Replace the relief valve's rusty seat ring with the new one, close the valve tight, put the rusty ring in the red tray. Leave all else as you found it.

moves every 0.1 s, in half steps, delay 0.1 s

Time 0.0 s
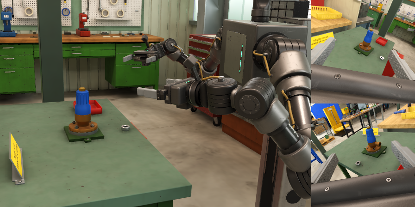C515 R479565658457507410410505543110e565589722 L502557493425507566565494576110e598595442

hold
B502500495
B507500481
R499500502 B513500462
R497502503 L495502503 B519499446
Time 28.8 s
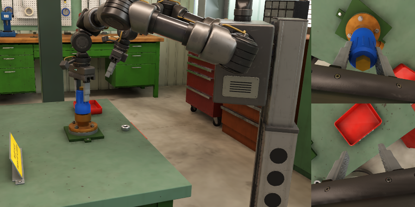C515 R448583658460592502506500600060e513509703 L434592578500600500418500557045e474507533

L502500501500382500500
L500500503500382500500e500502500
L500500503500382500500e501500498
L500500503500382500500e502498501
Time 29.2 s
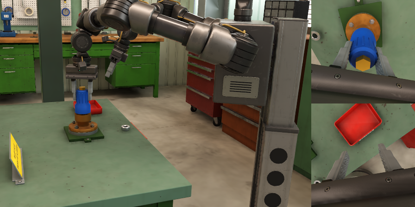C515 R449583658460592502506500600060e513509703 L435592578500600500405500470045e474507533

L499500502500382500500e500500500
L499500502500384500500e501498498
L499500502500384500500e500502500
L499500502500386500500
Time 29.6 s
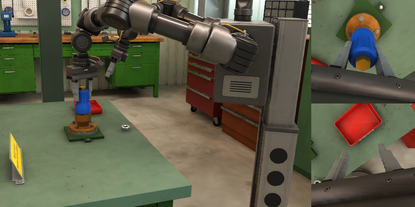C515 R449583658460592502506500600060e513509703 L435592578500600500447500415045e474507533

L499500502500402500500
L499500502500426500500e497510497
L499500502500458500500
hold
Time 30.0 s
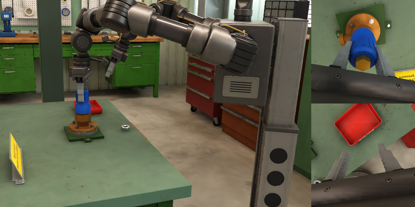C515 R449583658460592502506500600060e513509703 L435592578500600500506500400045e474509533

L499500502500496500500
hold
hold
hold
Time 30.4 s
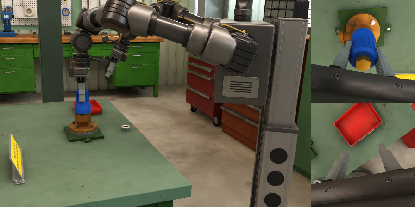C515 R449583658460592502506500600060e513509703 L435592578500600500510500400045e474509533

L497500500500502500515
hold
hold
hold
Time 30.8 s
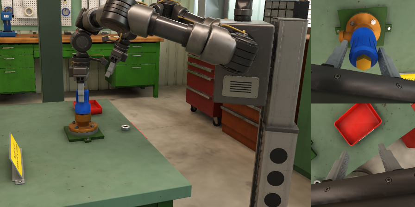C515 R448583658460592502506500600060e513509703 L434592579500600500509500400060e474509533

L503500500500514500500
L503500500500538500500
L500500500500566500500e506484502
L500498500500594500500
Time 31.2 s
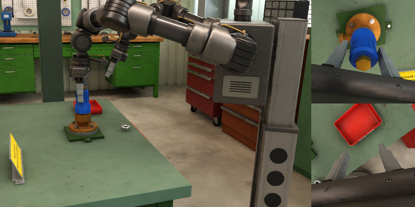C515 R448583658460592502506500600060e513509703 L435592579500600500486500401060e474508533

L500498500500610500500
L500498500500616500500e511474506
L500500500500618500500
L501500498500618500500
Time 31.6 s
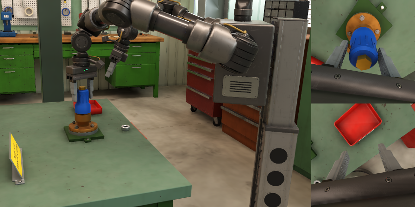C515 R448583658460592502506500600060e513509703 L435592579500600500420500440060e476503535

L500500500500616500500e504490501
L500498500500618500500e501496498
L500500500500618500500e500502497
L501500498500618500500e498504499
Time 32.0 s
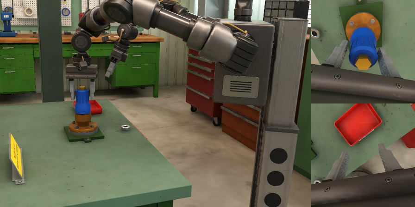C515 R448583658460592502506500600060e513509703 L435591579500600500401500517060e477502535

L500500500500616500500e500502497
L500500500500616500500e500498500
L500500500500616500500e500500500
L500500500500618500500
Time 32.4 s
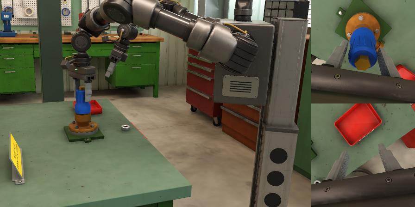C515 R448583658460592502506500600060e513509703 L435592579500600500444500583060e476502535

L500500500500618500500e501500498
L500498500500618500500e500502497
L500500500500616500500e498506496
L501500498500616500500
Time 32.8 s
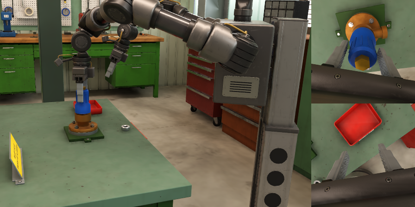C515 R448583658460592502506500600060e513509703 L434591579500600500522500598060e477502535

L501500498500616500500e500498500
L500498500500618500500e498502499
L500500500500608500500
L500500500500588500500e498504499
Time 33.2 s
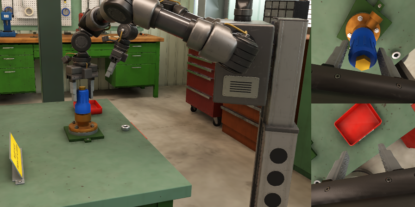C515 R448583658460592502506500600060e513509703 L435592578500600500588500547060e477501535

L500500500500558500500
L500500500500528500500
hold
hold
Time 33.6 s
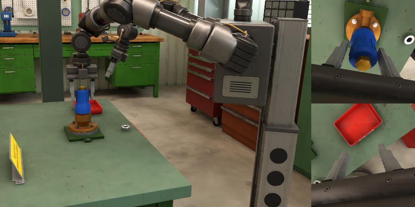C515 R448583658460592502506500600060e513509703 L435592579500600500596500529060e477502535

hold
L500500500500500500460
L500500500500500500460
L500500500500500500460
L500498500500500500460
L500498500500500500460
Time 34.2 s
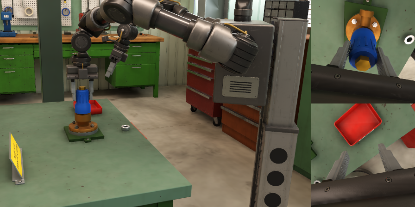C515 R448583658460592502506500600060e513509703 L435592579500600500596500529046e477502535

L500498500500500500490
L500498500500486500490
L500498500500462500490
L500498500500432500500
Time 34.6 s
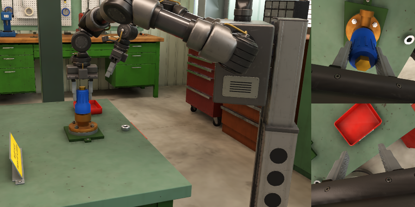C515 R448583658460592502506500600060e513509703 L435592579500600500594500535046e476503535

L500498500500408500500
L500498500500390500500
L501498498500386500500e495514491
L501498498500384500500
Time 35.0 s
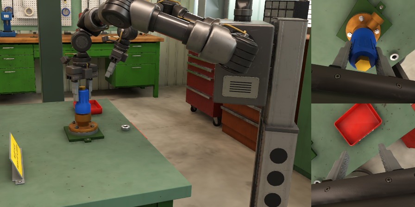C515 R448583658460592502506500600060e513509703 L434592579500600500553500585046e475507534

L500498500500384500500e500502497
L502498501500382500500e501498498
L502498501500382500500e502496501
L502498501500384500500e501496498
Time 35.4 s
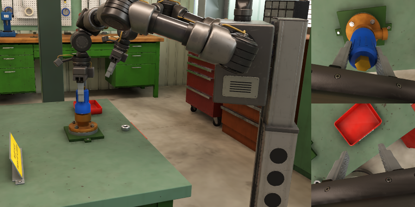C515 R448583658460592502506500600060e513509703 L434592578500600500475500597046e474507533

L502498501500384500500e501498498
L502498501500382500500e500500500
L502498501500382500500e500500500
L502498501500384500500e500498500
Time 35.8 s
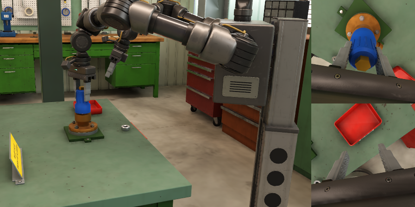C515 R448583658460592502506500600060e513509703 L435591578500600500408500540046e474507533

L502498501500382500500e500500500
L500498503500382500500e500498503
L500498503500384500500e502496504
L499496502500384500500e500498503
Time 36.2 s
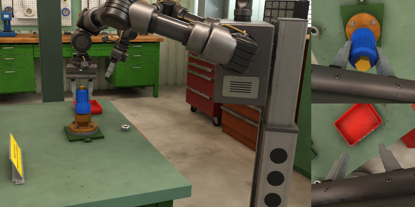C515 R448583658460592502506500600060e513509703 L435591578500600500408500461046e475507533

L499494502500384500500e500498503
L499494502500384500500e499500502
L499492502500382500500e500498503
L499492502500392500500e500500503
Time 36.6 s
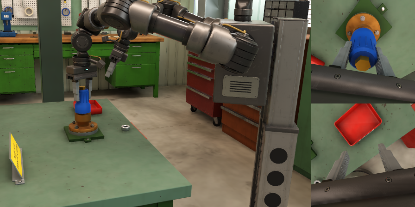C515 R448583658460592502506500600060e513508703 L435591578500600500464500407046e474507533

L499490502500414500500
L499490502500442500500
L500492500500472500500
hold
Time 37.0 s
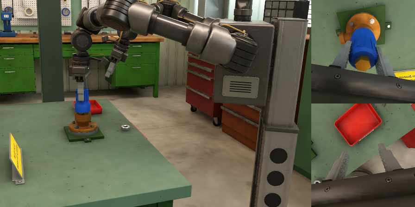C515 R448583658460592502506500600060e513509703 L435591579500600500507500400046e474508533

hold
L500496500
L500494500
L500486500
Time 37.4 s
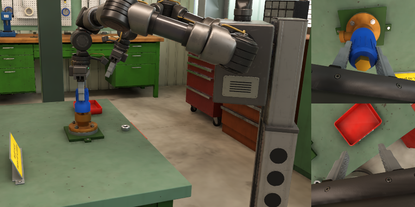C515 R448583658460592502506500600060e513509703 L435590579500600500508500400046e474508533

R501498498 L500470500
R500498490 L500446500e516454508
R499496476500498500500 L503424500e526436513
R495494449500494500500e482478459 L503402500
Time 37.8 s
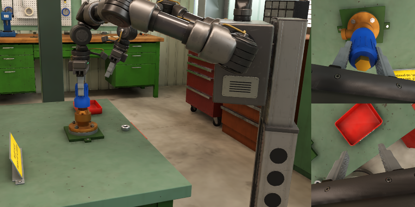C515 R448583656461592502505500600060e512508702 L434582579500600500507500400046e477501534

R490492427500490500500e475468441 L503396497500502500500
R487490405501486498500 L499416486500506500500e528444510
R485490392501484498500 L492450468500510500500e519460492
R482490382500480500500 L486490447500516500500e505484465
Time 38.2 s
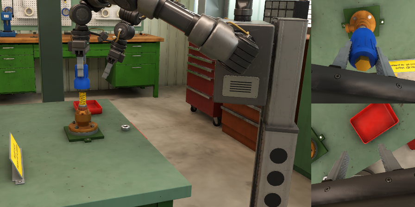C515 R446581639461592499497500600060e506503688 L434566576500600500504500400046e482490535

R482492382500476500500 L483524429500522500500e491504444
R483494381500472500500 L482550421500530500500e482522434
R483496381500470500500 L482562424500536500500e480530435
R484498384499472502500 L485564433500538500500e483532445
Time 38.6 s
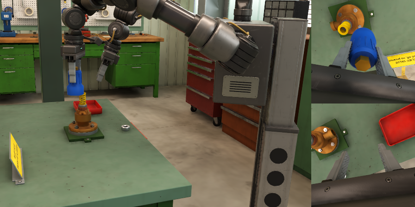C515 R442580615462592492479500598060e500503671 L430574561500600500484500401046e479493523

R484500384499474502500 L488562442500540500500e488528454
R485504385499476502500 L489560447500540500500e487536456
R485508388499480502500 L489562447499540502500e486542457
R485516401499486502500 L487570443499540502500e484550456
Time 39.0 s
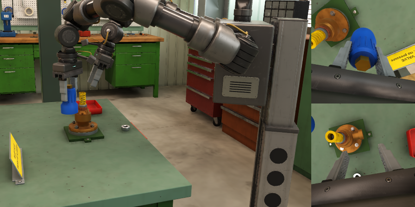C515 R439581592464592486463500593060e497505652 L428588550500600500458500409046e476501514

R487524417499490502500 L488578442500540500500e484560456
R493526448499492502500 L487584446500534500500e484568459
R497522475 L488582454500526500500e487570466
R499512494 L494568469500518500500e490554481
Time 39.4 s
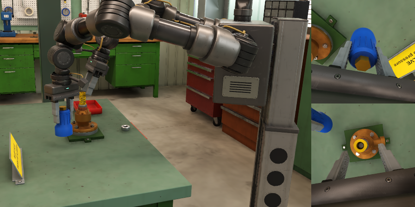C515 R437586580464592483457500590060e496509641 L425605539500600500437500422046e473514506

L498552483500512500500e494538488
L499532494e497520497
L503520497499502502500
L502508501
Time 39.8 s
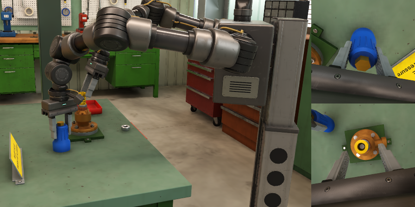C515 R437587580464592483457500590060e496510641 L424614537500600500433500426046e472520505

hold
hold
hold
R497510500 L502502501500500500518
R493520497
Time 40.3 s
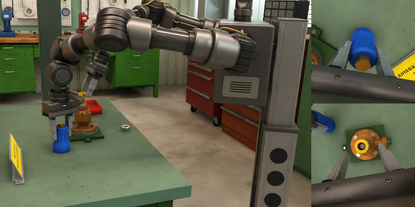C515 R437587580464592483457500590060e496510641 L424614537500600500433500426046e472520505

R487536494
R484542492
R485540493
R490526497
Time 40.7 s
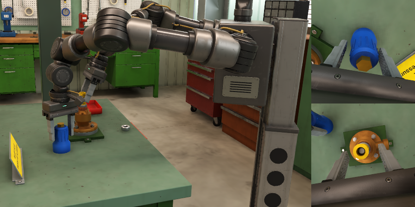C515 R434594578464592483457500590060e495516638 L424614537500600500433500426064e472520505

R496514499
hold
hold
hold
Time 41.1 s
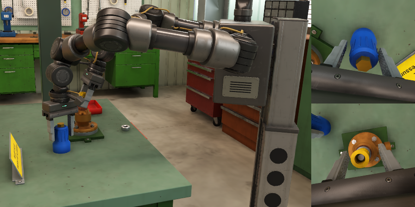C515 R433597578464592483457500590060e494518637 L425614537500600500433500426064e472520505

R500498500500500500460
R500498500500500500460
R500500500500500500460
R501500498500500500460
R501500498500500500461
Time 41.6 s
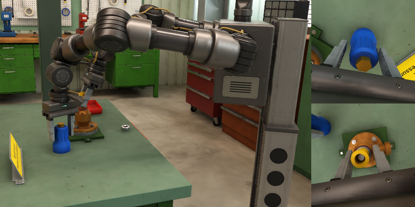C515 R433597578464592483457500590031e494518637 L425614537500600500433500426064e472520505

hold
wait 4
R500490500 L500488500
R500476500 L500476500
R500454500 L500452500
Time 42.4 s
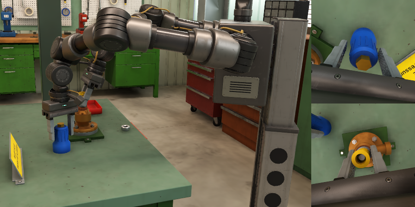C515 R433595578464592483457500590031e495517637 L424612537500600500433500426064e472519505

R502438504 L503436503500502500500
R504436514500502500500 L506426518500508500500
R507444529500504500500 L509432536500514500500
R512460558500508500500 L515444564500524500500
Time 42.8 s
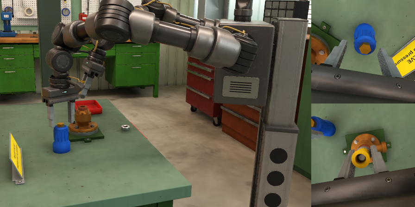C515 R434583580464592483458500591031e496509640 L425599540499600500429500429064e474511506

R516472588501512498500 L520460580498532499500e504464552
R521484607501514498500 L520474586498538499500
R523490611500518497500 L521482582500540500500
R523496614500522497500 L519490578500540500500
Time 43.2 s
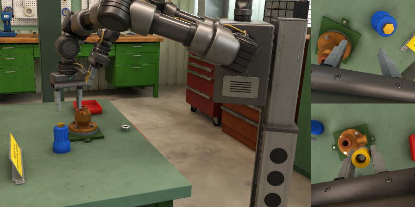C515 R437580600463592487467500595031e497505658 L429593556500600500414500448064e474506517

R521500610501526498500 L519496578501538498500
R523502611500526500500 L522506584501536498500
R523504614500526500500e524494584 L522512587500532500500
R522506616500526500500e528494582 L519522572500524500500
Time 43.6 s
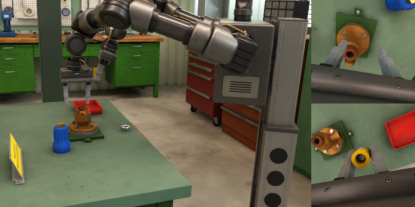C515 R442580622462592494485500599031e501504676 L433594572500600500404500472064e474506529

R522506613502524501500 L513530547500514500500
R521508610502522501500 L505534519
R522508606500518500500 L501530506502502501500
R521510597500514500500 L498516499
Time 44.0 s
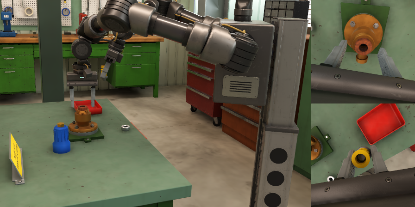C515 R446582644461592500500500600031e507505693 L434600579500600500402500478064e474510534

R519508585500510500500
R513506560502506501500
R508502535500504500500
R503500513
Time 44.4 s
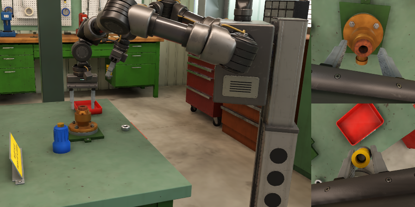C515 R449583658460592502505500600031e513507702 L435600579500600500402500478064e474510534

hold
hold
hold
hold
L503500500500500500460
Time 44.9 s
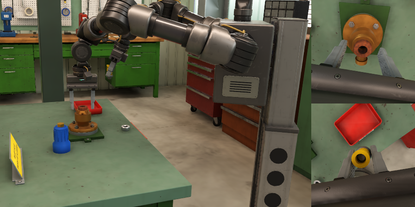C515 R449583658461592502506500600031e513507703 L434600579500600500402500478064e474510534

L503502500500500500460
L503502500500500500460
L501500498500500500460
L500498500500500500460
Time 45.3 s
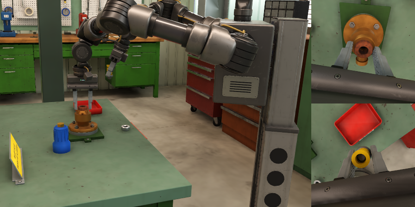C515 R448583658461592502505500600031e513507703 L435601579500600500402500478035e473510534

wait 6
L503496500
hold
hold
L503494500498500506500
L503492500497500513500e505482494
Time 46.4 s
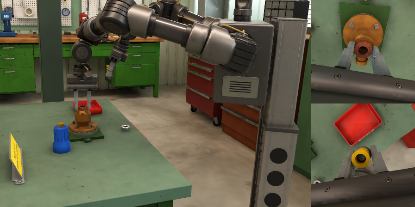C515 R448583658461592502505500600031e513507703 L435601579499600500402499478035e473510533

L503490500496500520500
L503488500495500522500
L503486500495500522500
L503484500496500520500
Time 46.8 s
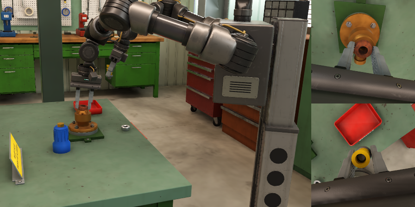C515 R448583658461592502505500600031e513507703 L435600579484599496404484478035e474507532

L500480500497500513500
L503476500498500506500
L503468500
L506464502
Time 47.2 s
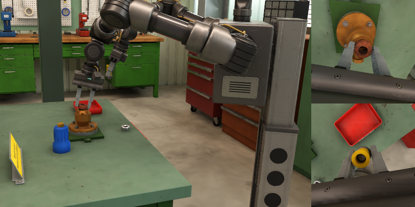C515 R448583658461592502505500600031e513507703 L435595579478597495405477478034e475504532

R503498500 L510476513500504500500
L514484530500508497500
L526500554498516493500
L537516571496522489500
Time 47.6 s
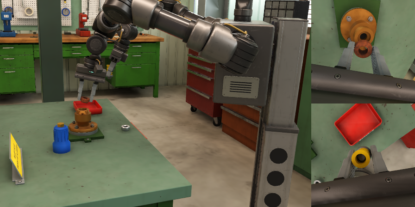C515 R448583658461592502505500600031e513507703 L437593584480598496404479484034e477502536

L542528578497530487500e507516570
L540534574497534487500
L535540565499534486500
L533544558499536486500
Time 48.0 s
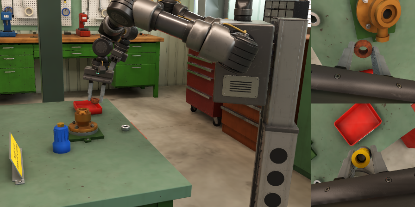C515 R449583658460592502506500600031e513507703 L445600599488599497401488506034e478506549

L530550555500536487500
L530558555502534488500
L528570551502530488500
L523574542502526491500
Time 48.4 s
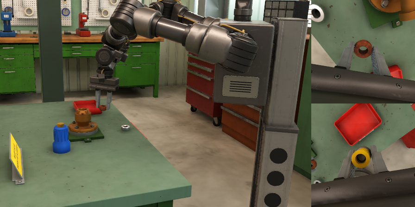C515 R448583658460592502505500600031e513507703 L452614611498600499405498531034e479516559

L514566524502518494500e500562526
L507550511501510496500
L502534501501504498500
L500522500
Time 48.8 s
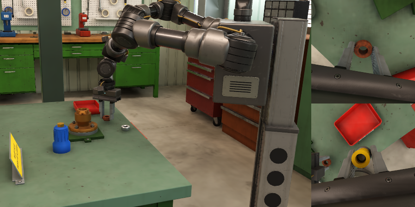C515 R448583658461592502505500600031e513507703 L453623613500600500407500538034e479526563

hold
L500502500500500500500
L500500500
hold
hold
